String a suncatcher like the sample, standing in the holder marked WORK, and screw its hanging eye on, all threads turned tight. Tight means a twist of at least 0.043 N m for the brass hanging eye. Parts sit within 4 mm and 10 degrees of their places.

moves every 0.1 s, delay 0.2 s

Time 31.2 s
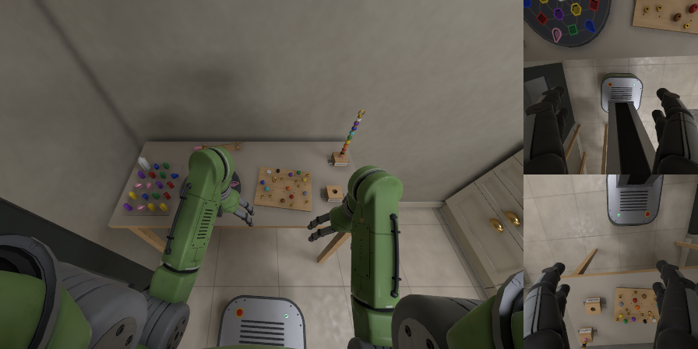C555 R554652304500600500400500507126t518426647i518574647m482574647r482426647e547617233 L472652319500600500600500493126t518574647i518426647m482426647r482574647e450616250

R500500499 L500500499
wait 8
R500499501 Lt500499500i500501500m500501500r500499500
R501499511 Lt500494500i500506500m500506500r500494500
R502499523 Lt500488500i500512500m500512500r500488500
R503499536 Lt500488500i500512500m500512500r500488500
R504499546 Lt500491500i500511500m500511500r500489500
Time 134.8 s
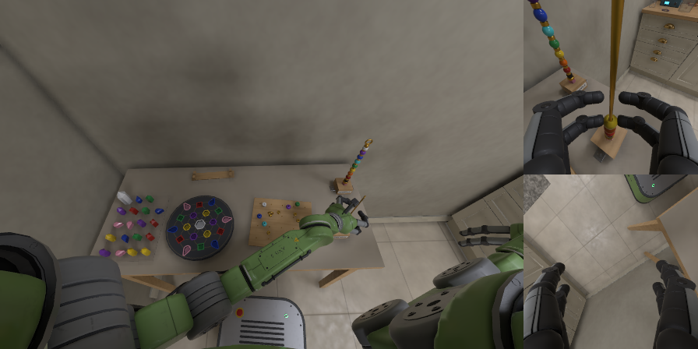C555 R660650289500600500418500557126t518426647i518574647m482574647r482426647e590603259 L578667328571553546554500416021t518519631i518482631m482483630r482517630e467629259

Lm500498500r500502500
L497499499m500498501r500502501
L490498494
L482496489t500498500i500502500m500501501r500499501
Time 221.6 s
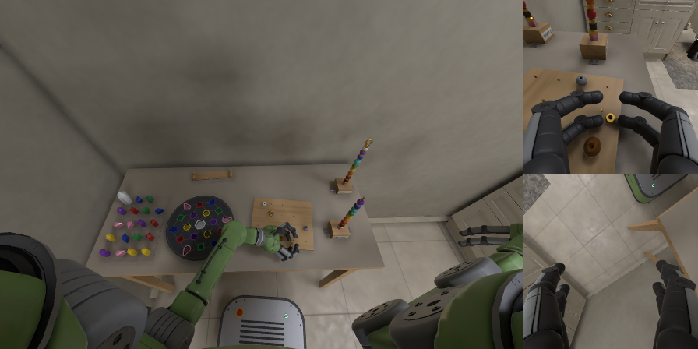C555 R660650289500600500418500557126t518426647i518574647m482574647r482426647e590602259 L530698312585553504505500400019t518518631i518483631m482482630r482518630e447638244

Lt500496500i500505500m500505500r500495500
Lt500497500i500505500m500505500r500495500
Lt500497500i500505500m500502500r500498500
Lt500497500i500505500m500499500r500501500
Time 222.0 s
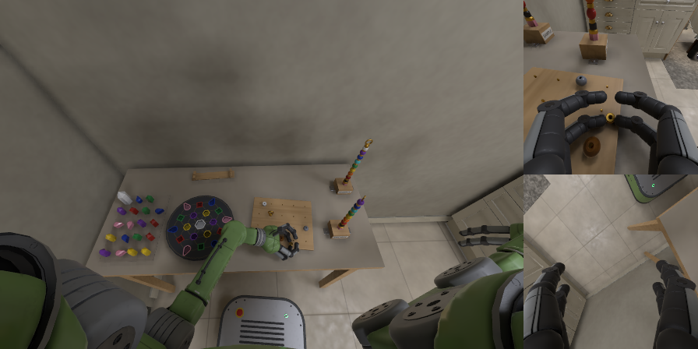C555 R660650289500600500418500557126t518426647i518574647m482574647r482426647e590602259 L530698312585553504505500400008t518512631i518488631m482487630r482513631e447638244

Lt500496500i500505500
Lt500496500i500505500
Lt500496500
Lt500500499i500502499m500502500r500498500
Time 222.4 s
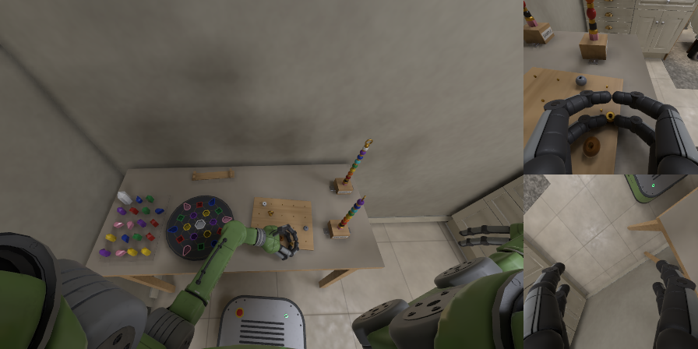C555 R660650289500600500418500557126t518426647i518574647m482574647r482426647e590602259 L530698312585553504505500400000t518508631i518494631m482487630r482513630e447638244

Lt500499498i500503498m500503499r500497499
hold
hold
hold
hold
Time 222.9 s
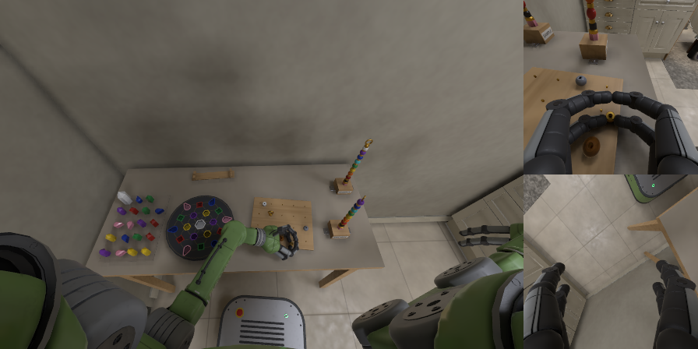C555 R660650289500600500418500557126t518426647i518574647m482574647r482426647e590602259 L530698312585553504505500400000t518508630i518495631m482487630r482512630e447638244

L499491500
L499481500
L502469500
L506461501500499500500
L513456503500495500500
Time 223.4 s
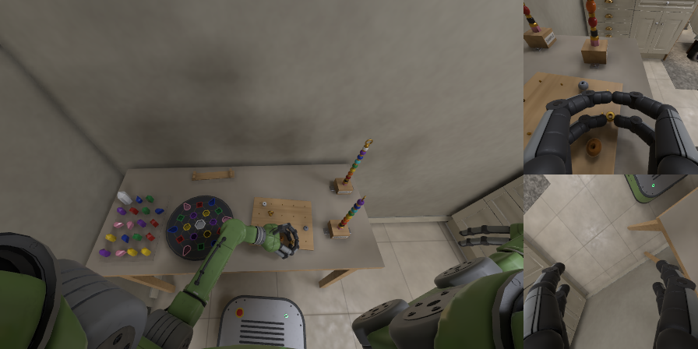C555 R660650289500600500418500557126t518426647i518574647m482574647r482426647e590602259 L530691312585553504505500400000t518508630i518495631m482487630r482512630e446637242

L519454505500491499500
L524453507500490499500
L526454508500490499500
L527455509500489499500
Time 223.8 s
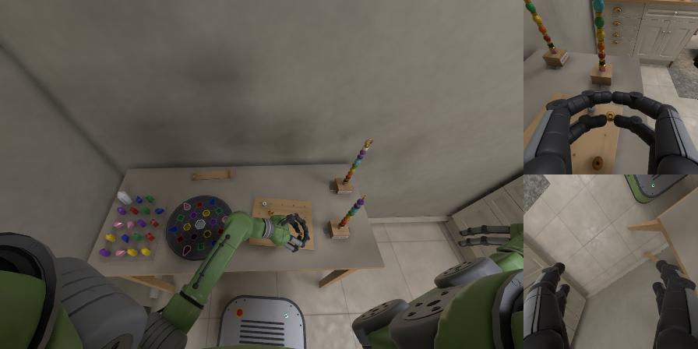C555 R660650289500600500418500557126t518426647i518574647m482574647r482426647e590602260 L538671315583553513516500401000t518508630i518495631m482487630r482512630e445632242

L527455508500489500500
L527455508501489500500
L527455508501489499500
L526455508500490499500
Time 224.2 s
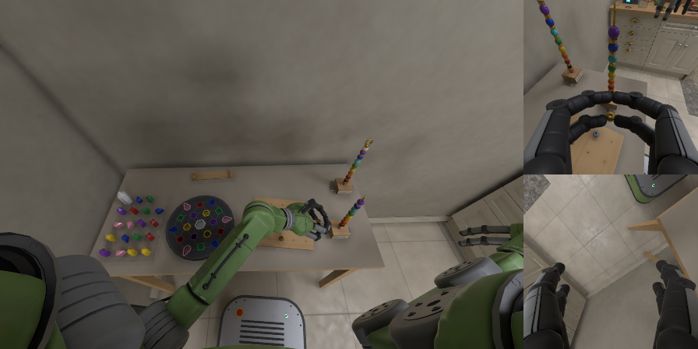C555 R660650289500600500418500557126t518426647i518574647m482574647r482426647e590602259 L549654319581553525530500405000t518508630i518495631m482487630r482512630e446629245

L526454508500490500500
L526456508500489500500
L525460507500490500500
L523472507500492500500
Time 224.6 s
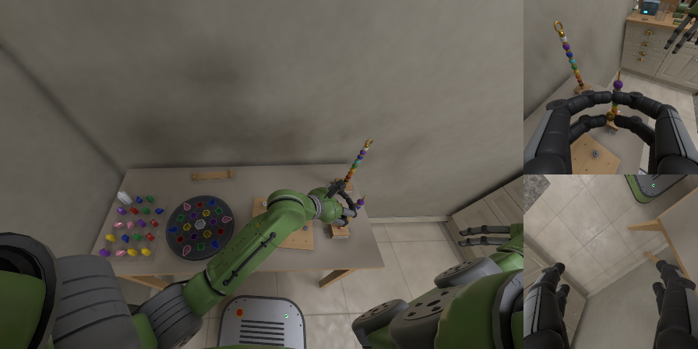C555 R660650289500600500418500557126t518426647i518574647m482574647r482426647e590602259 L561635323576553538544500410000t518508630i518495631m482487630r482512630e454624252

L520485507500494500500
L513498505
L506506503500499499500
L501506500
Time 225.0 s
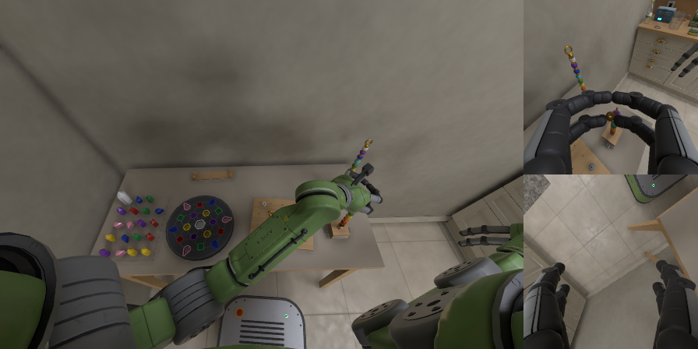C555 R660650289500600500418500557126t518426647i518574647m482574647r482426647e590602259 L571625327571553546554500416000t518508630i518495631m482487630r482512630e465619259

L499501499
hold
hold
L505499498
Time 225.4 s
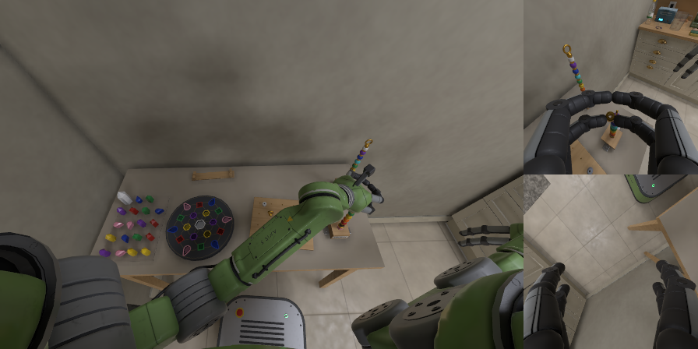C555 R660650289500600500418500557126t518426647i518574647m482574647r482426647e590602259 L572627328571553546554500416000t518508630i518495631m482487630r482512630e466619259

L510499498
L510500498
L507501499
L503503499
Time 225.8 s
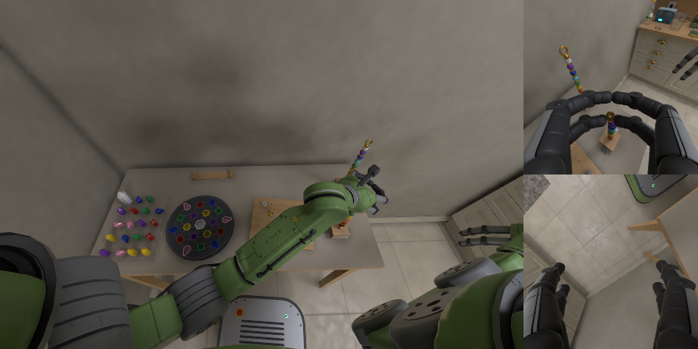C555 R660650289500600500418500557126t518426647i518574647m482574647r482426647e590602259 L575627327571553546554500416000t518508630i518495631m482487630r482512630e467619260

L501503498
L500505498500500500500
L499506499
L499510499
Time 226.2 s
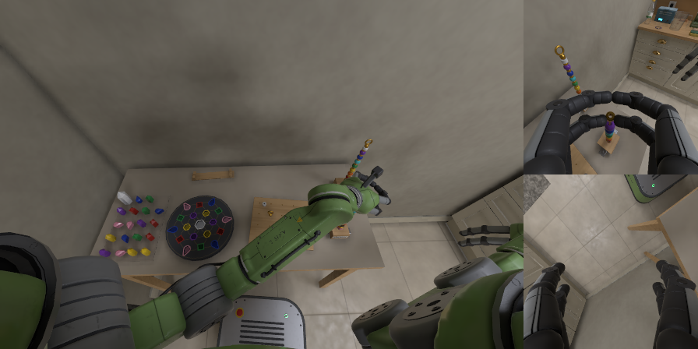C555 R660650289500600500418500557126t518426647i518574647m482574647r482426647e590602259 L577629327571553546554500416000t518508630i518495631m482487630r482512630e469619260

L498514499
L498515499
L498512500
L499506499
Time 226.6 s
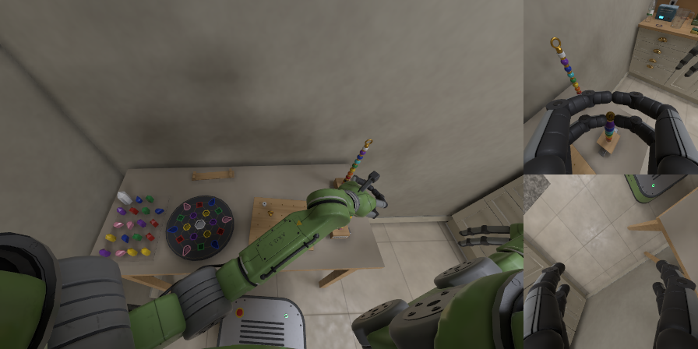C555 R660650289500600500418500557126t518426647i518574647m482574647r482426647e590602259 L577635327571553546554500416000t518508630i518495631m482487630r482512630e468621260

L499502499
hold
hold
hold
Lt500502500i500498499m500500499r500500499
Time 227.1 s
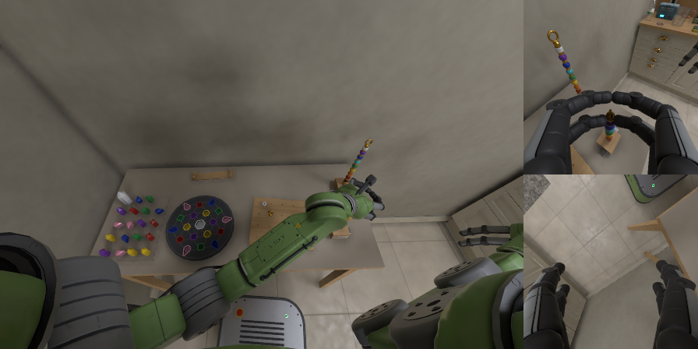C555 R660650289500600500418500557126t518426647i518574647m482574647r482426647e590602259 L577637327571553546554500416000t518508630i518495631m482487630r482512630e468622260

Lt500508501i500491500m500496500r500504500
Lt500512500i500486500m500493500r500508500
Li500487500
Lt500506500m500495500
Lt500502500i500496500
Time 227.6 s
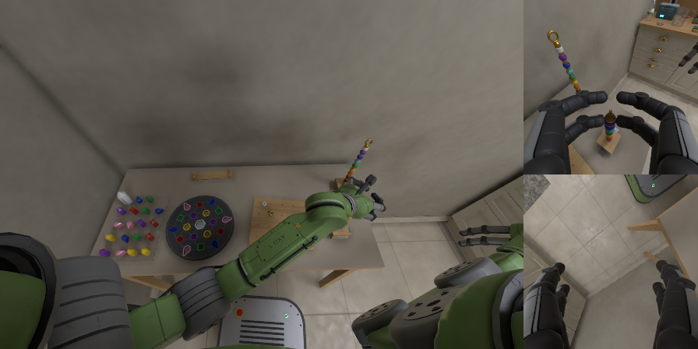C555 R660650289500600500418500557126t518426647i518574647m482574647r482426647e590602259 L577637327571553546554500416019t518518631i518484630m482482630r482518630e468621260

hold
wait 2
L497499498
L490498493
L481497488
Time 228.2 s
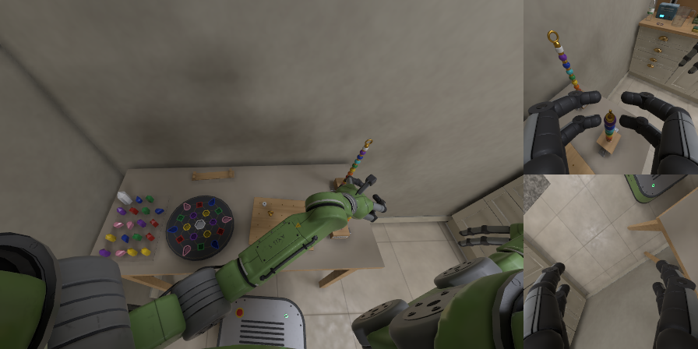C555 R660650289500600500418500557126t518426647i518574647m482574647r482426647e590602259 L576637327571553546554500416024t518520631i518480630m482480630r482520631e467622259

L471500487500503500500
L464504491500506500500
L460515503500508500500
L459524514500511500500
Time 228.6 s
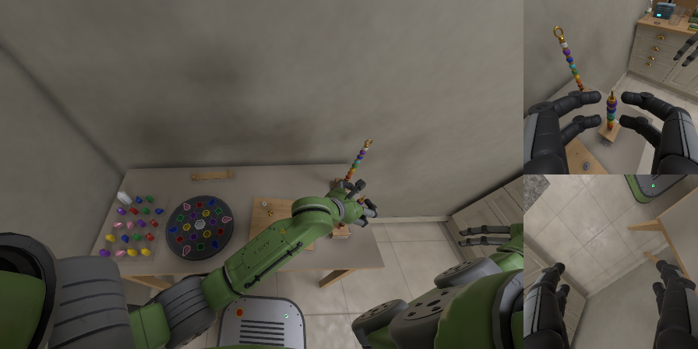C555 R660650289500600500418500557126t518426647i518574647m482574647r482426647e590602259 L565637323573553543551500414024t518520631i518480630m482480630r482520631e457623254

L459529520500513500500
L460530522500513500500
L461530521500513500500
L461529521500514500500
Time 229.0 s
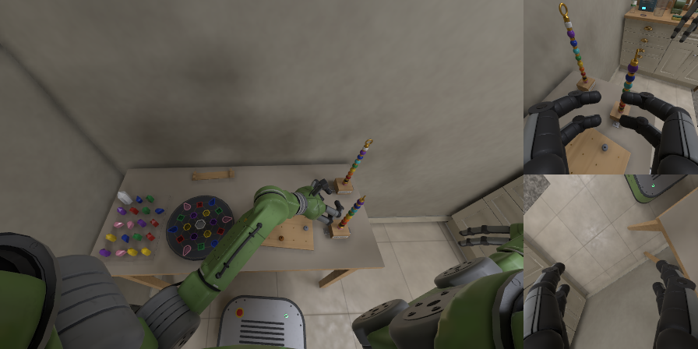C555 R660650289500600500418500557126t518426647i518574647m482574647r482426647e590602259 L548649330579553529535500406024t518520631i518480630m482480630r482520631e452626252

L460529520500514500500
L460529520500514500500
L461529520500514500500
L461529521500513501500
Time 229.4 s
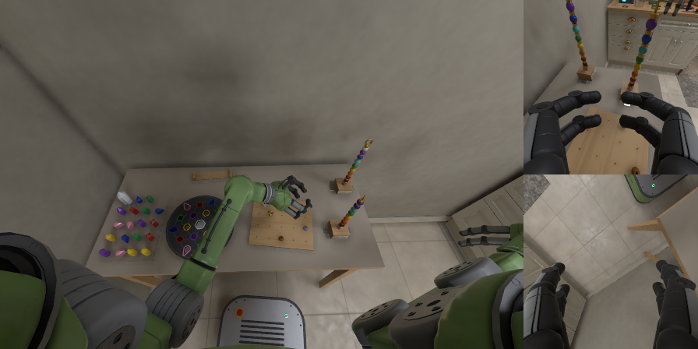C555 R660650289500600500418500557126t518426647i518574647m482574647r482426647e590602259 L532662339584553512514500401024t518520631i518480630m482480630r482520631e453629259

L460529521500513501500
L461529520500513501500
L466529517500512501500
L473529513501510501500
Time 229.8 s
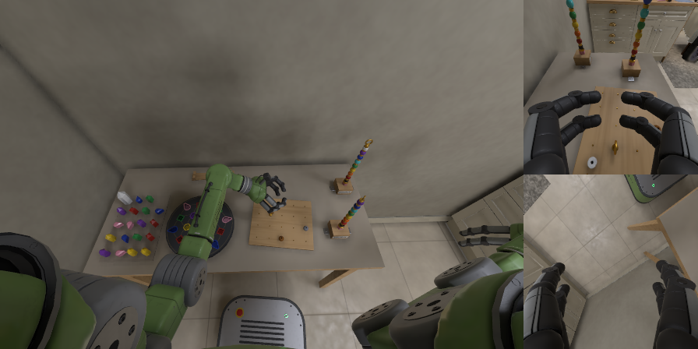C555 R660650289500600500418500557126t518426647i518574647m482574647r482426647e590602259 L517673347585553497496500400024t518520631i518480630m482480630r482520631e453629271

L483525507
L493520502500502501500
L498511499
hold
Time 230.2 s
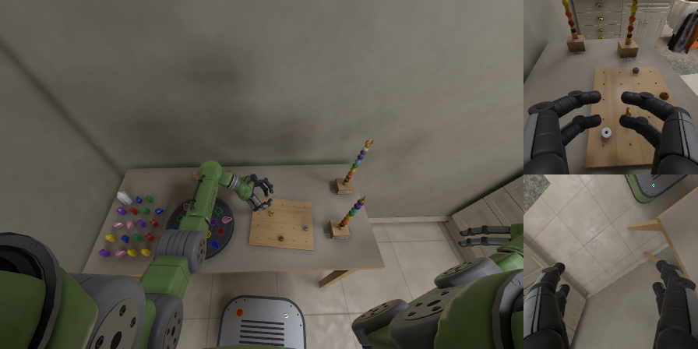C555 R660650288500600500418500557126t518426647i518574647m482574647r482426647e590602259 L507686352584553486484500401024t518520631i518480630m482480630r482520631e451628287

hold
hold
L498508502500499500500
L497516505
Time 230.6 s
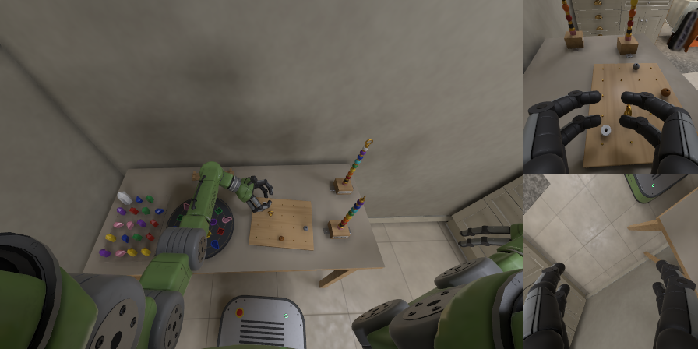C555 R660650289500600500418500557126t518426647i518574647m482574647r482426647e590602259 L507687352583553486484500401024t518520631i518480630m482480630r482520631e451629287

L498520504
L498519502501499500500
L499515500
L499510499
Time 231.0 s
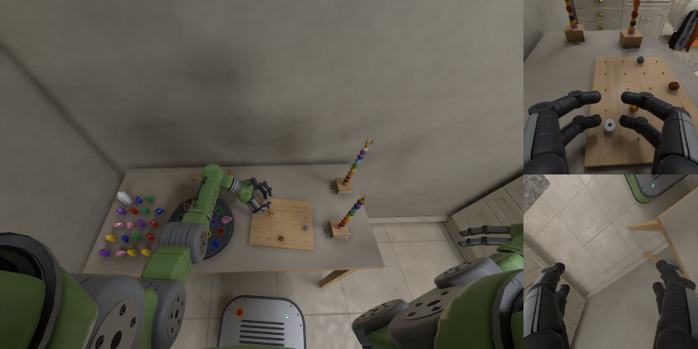C555 R660650289500600500418500557126t518426647i518574647m482574647r482426647e590602259 L507695353584553487485500401024t518520631i518480630m482480630r482520631e451629291

L499504498500500500500
hold
hold
Lt500496500i500503500m500502500r500497500
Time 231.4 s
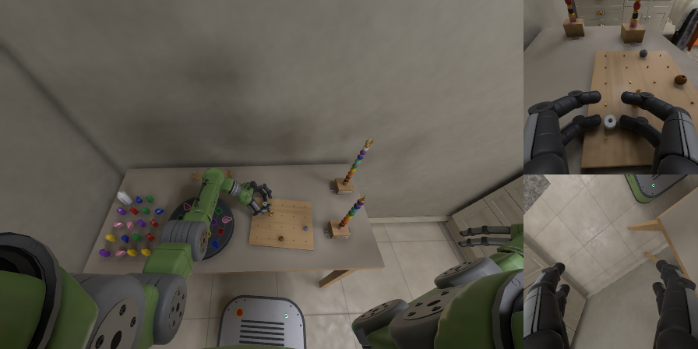C555 R660650288500600500418500557126t518426647i518574647m482574647r482426647e590602259 L507698354584553487485500401024t518520631i518480630m482480630r482520631e451630293

Lt500494500i500505500m500505500r500495500
hold
Li500504500m500505500r500496500
Lt500500499i500502499m500502499r500498499
Lt500499499i500504498m500504498r500495498
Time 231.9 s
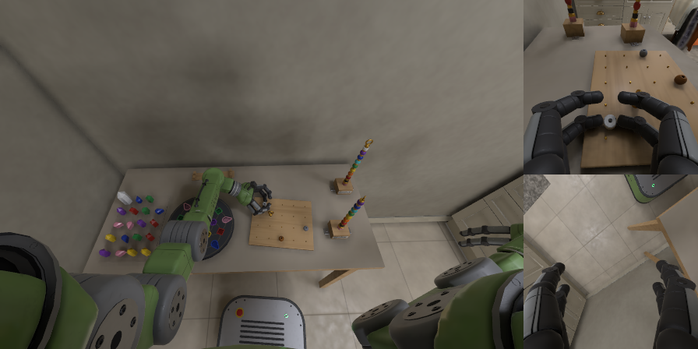C555 R660650289500600500418500557126t518426647i518574647m482574647r482426647e590602259 L507698353584553487485500401015t518515631i518484630m482484630r482516631e451630292

Lt500499499
Lt500498499i500504499m500504498r500495498
Lt500498499i500503499m500504498r500495498
hold
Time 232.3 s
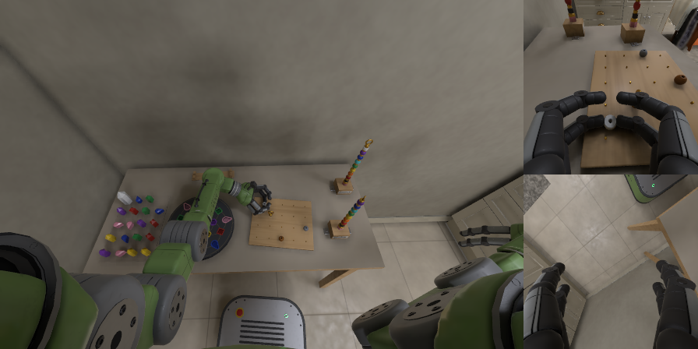C555 R660650289500600500418500557126t518426647i518574647m482574647r482426647e590602259 L507698353584553487485500401011t518514630i518487629m482485630r482515630e451630292

Lt500501501i500497502m500501501r500499500
hold
Lm500502501
Lt500501501r500499500
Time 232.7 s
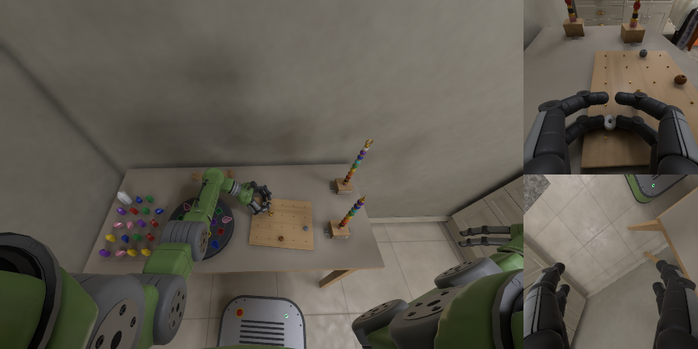C555 R660650289500600500418500557126t518426647i518574647m482574647r482426647e590602259 L507698353584553487485500401008t518513629i518488629m482484630r482515631e451630292

L499498499
L499491499m500503500r500498500
L500482499
L503472498m500503499
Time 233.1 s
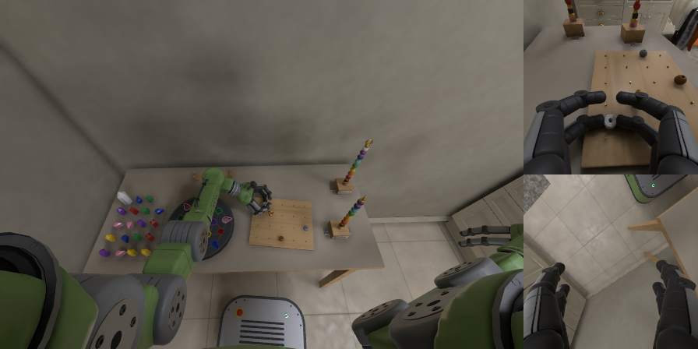C555 R660650289500600500418500557126t518426647i518574647m482574647r482426647e590602259 L507698353584553487485500401012t518514630i518486630m482485631r482515631e451630292

L507464495500499500500r500497499
L516461490500495500500r500497498
L525460486500491499500m500503498r500496498
L531462483500489499500
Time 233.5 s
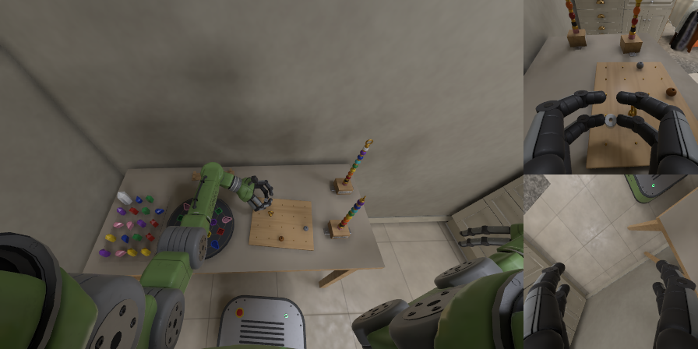C555 R660650288500600500418500557126t518426647i518574647m482574647r482426647e590602259 L509684352584554489487500401012t518514631i518486630m482485632r482516632e452629283

L533464482500489499500r500496498
L534465482500489499500
Re500499501 L534466482500488498500e502501470
L534466482500488498500m500503498r500496497e500500473
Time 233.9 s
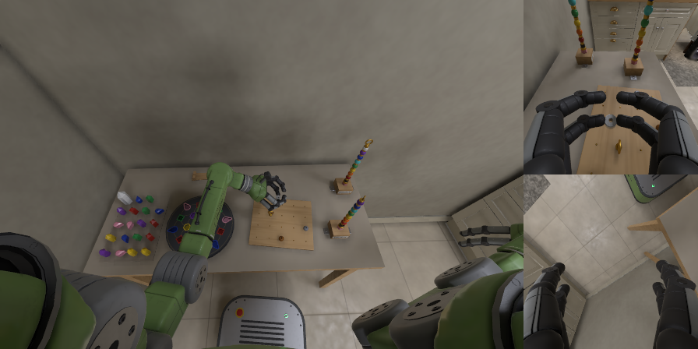C555 R660650289500600500418500557126t518426647i518574647m482574647r482426647e590602259 L523668346584554503503501400012t518514631i518486630m482485631r482515631e454628267

L534465481500489499500r500495497e500497478
L534465482500489499500
L533466482500489499500m500504498
L533466481500489499500
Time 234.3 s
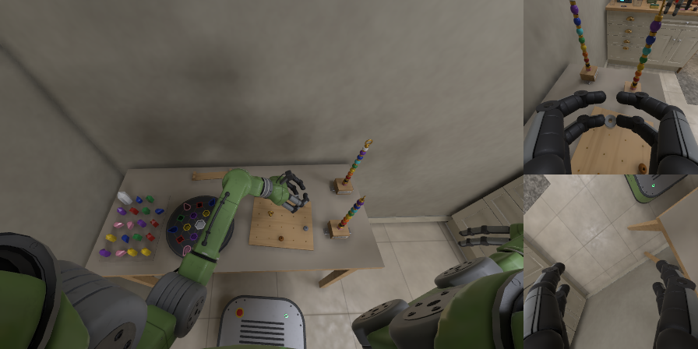C555 R660651289500600500418500557126t518426647i518574647m482574647r482426647e590602259 L536656340583553516519501402012t518514631i518486630m482485631r482515630e454628259

L533466481500489500500
L533466482500489500500
L533465482500489499500r500495498
L533466482500489499500
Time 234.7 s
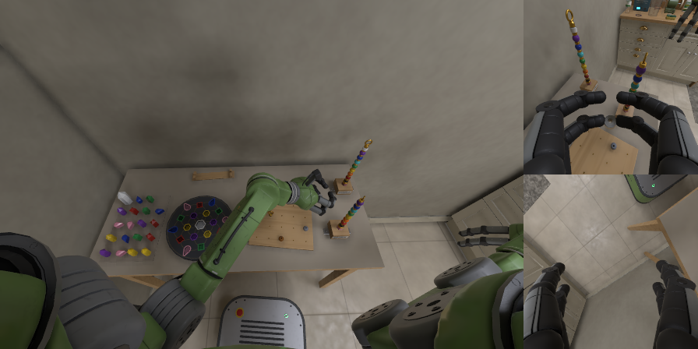C555 R660651289500600500418500557126t518426647i518574647m482574647r482426647e590602259 L551641332579553530535500406012t518514631i518486630m482485630r482515630e454625255

L531470484500489500500
L527480489500491500500
L522492495500494499500m500505499
L514502500
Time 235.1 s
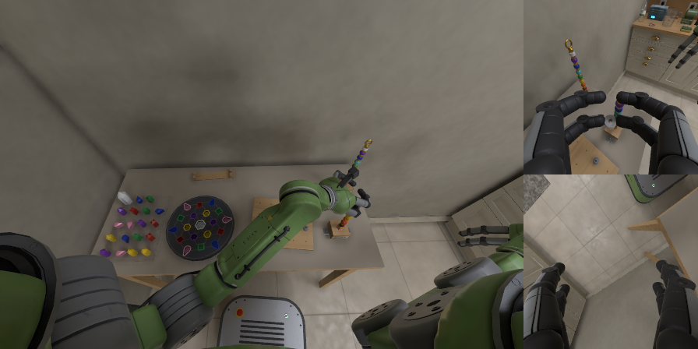C555 R660651289500600500418500557126t518426647i518574647m482574647r482426647e590602259 L567626325572553544552500414012t518514631i518486630m482485630r482515630e463619257

L506507502r500495498
L501505501500500500500m500505498
hold
Lr500494498
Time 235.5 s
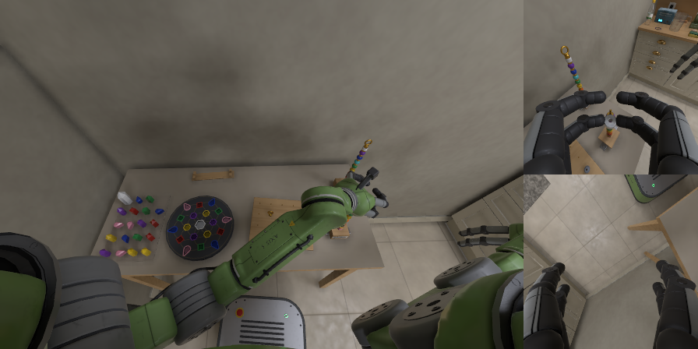C555 R660651289500600500418500557126t518426647i518574647m482574647r482426647e589602259 L573627325571553547555500416012t518514631i518486630m482485631r482515631e465619258

hold
L500499499
L504500503m500505497
L509500506
